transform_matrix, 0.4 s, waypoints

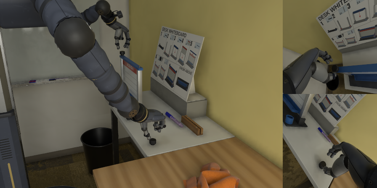R 428 -343 54, 22 11 -97, 89 39 25, 38, tips 15 20 124, 24 73 125, 6 73 126, -10 40 66, -21 39 60. L 489 163 297, 0 0 -100, -93 -38 0, 37, tips 15 -21 125, 23 -73 126, 6 -72 126, -10 -40 66, -22 -39 60. Camera 19 -1165 571, 37 85 -36, 92 -40 0
right matrix: -0.407 0.886 0.223 0.428 0.914 0.393 0.106 -0.343 0.006 0.247 -0.969 0.054; gripper: 0.038; thumb: 0.015 0.020 0.124; index: 0.024 0.073 0.125; middle: 0.006 0.073 0.126; ring: -0.010 0.040 0.066; little: -0.021 0.039 0.060
left matrix: 0.377 -0.926 -0.002 0.489 -0.926 -0.377 -0.003 0.163 0.002 0.003 -1.000 0.297; gripper: 0.037; thumb: 0.015 -0.021 0.125; index: 0.023 -0.073 0.126; middle: 0.006 -0.072 0.126; ring: -0.010 -0.040 0.066; little: -0.022 -0.039 0.060

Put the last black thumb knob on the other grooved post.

right matrix: -0.224 0.975 0.004 0.428 0.975 0.224 0.000 -0.341 -0.001 0.004 -1.000 0.018; thumb: 0.015 0.021 0.124; little: -0.021 0.039 0.059
left matrix: 0.377 -0.926 -0.002 0.489 -0.926 -0.377 -0.004 0.163 0.003 0.003 -1.000 0.297; little: -0.021 -0.038 0.059
